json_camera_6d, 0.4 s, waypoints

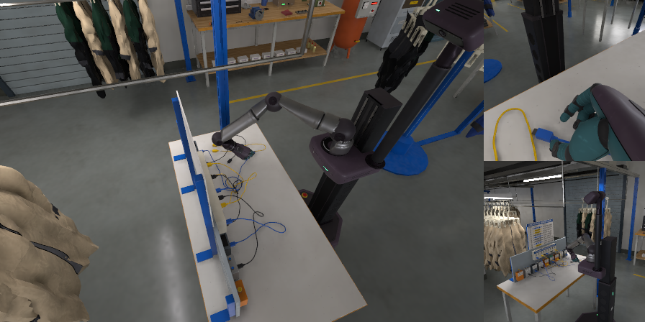R 46 -54 1406, 35 13 93, 81 45 -37, 17, tips 15 24 124, 16 69 126, 6 43 74, -10 41 66, -21 40 59. Base. Camera 1087, 1 -65 -76
{"arm": {"position": [0.046, -0.054, 1.406], "rotation": [0.468, -0.883, -0.050, 0.811, 0.451, -0.372], "gripper": 0.017, "thumb": [0.015, 0.024, 0.124], "index": [0.016, 0.069, 0.126], "middle": [0.006, 0.043, 0.074], "ring": [-0.010, 0.041, 0.066], "little": [-0.021, 0.040, 0.059]}, "base": [0.000, 0.000, 0.000]}

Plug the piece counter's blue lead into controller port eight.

{"arm": {"position": [0.063, -0.046, 1.450], "rotation": [0.472, -0.880, -0.051, 0.807, 0.455, -0.376], "gripper": 0.017, "thumb": [0.015, 0.024, 0.124], "index": [0.015, 0.069, 0.126], "middle": [0.006, 0.043, 0.075], "ring": [-0.010, 0.041, 0.066], "little": [-0.021, 0.040, 0.059]}, "base": [0.000, 0.000, 0.000]}
